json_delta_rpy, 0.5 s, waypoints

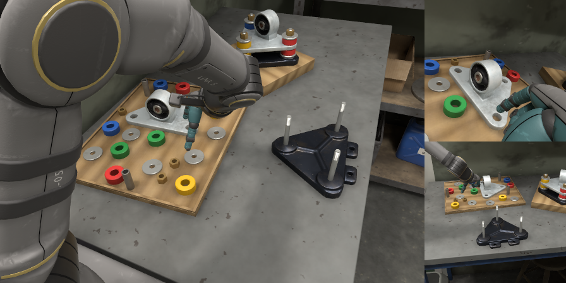R 445 33 90, -20 35 -91, 86 50 0, 58, tips 13 -9 104, 13 87 104, 5 37 62. Base. Camera 12 -246 516, 66 34 -67, 41 -91 -6

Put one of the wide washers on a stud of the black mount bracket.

{"arm": {"position": {"x": -3.1, "y": -5.0, "z": -23.1}, "grip": 0.28, "thumb": {"thumb_x": 0.4, "thumb_y": 27.7, "thumb_z": -7.4}, "index": {"index_x": 0.8, "index_y": -27.1, "index_z": -9.7}, "middle": {"middle_x": 0.0, "middle_y": 0.0, "middle_z": -2.0}}, "base": {"forward": -0.1, "left": -0.1, "turn_left": 0.0}}
